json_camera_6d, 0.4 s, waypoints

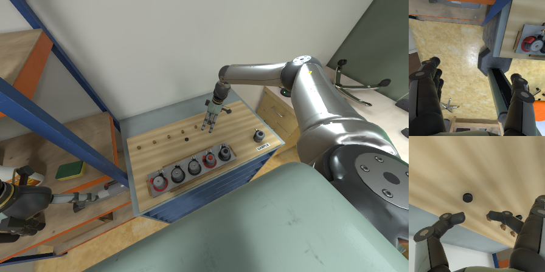R 33 -103 851, -25 58 78, -23 75 -62, 38, tips 0 -29 129, 23 102 130, 0 26 130, -23 102 129. L -409 215 395, 0 58 81, 90 -35 25, 126, tips 0 76 145, 23 -74 147, 0 -74 147, -23 -74 147. Base. Camera 1552, 0 -58 -81
{"right": {"position": [0.033, -0.103, 0.851], "rotation": [0.942, 0.332, 0.056, -0.227, 0.748, -0.624], "gripper": 0.038, "thumb": [0.000, -0.029, 0.129], "index": [0.023, 0.102, 0.130], "middle": [0.000, 0.026, 0.130], "ring": [-0.023, 0.102, 0.129]}, "left": {"position": [-0.409, 0.215, 0.395], "rotation": [-0.434, -0.732, 0.526, 0.901, -0.352, 0.255], "gripper": 0.126, "thumb": [0.000, 0.076, 0.145], "index": [0.023, -0.074, 0.147], "middle": [0.000, -0.074, 0.147], "ring": [-0.023, -0.074, 0.147]}, "base": [0.000, 0.000, 0.000]}

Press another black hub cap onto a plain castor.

{"right": {"position": [0.033, -0.106, 0.870], "rotation": [0.948, 0.315, 0.045, -0.227, 0.768, -0.599], "gripper": 0.037, "thumb": [0.000, -0.030, 0.129], "index": [0.023, 0.103, 0.129], "middle": [0.000, 0.026, 0.130], "ring": [-0.023, 0.103, 0.129]}, "left": {"position": [-0.409, 0.215, 0.395], "rotation": [-0.434, -0.732, 0.525, 0.901, -0.352, 0.254], "gripper": 0.126, "thumb": [0.000, 0.076, 0.145], "index": [0.023, -0.074, 0.147], "middle": [0.000, -0.074, 0.147], "ring": [-0.023, -0.074, 0.147]}, "base": [0.000, 0.000, 0.000]}
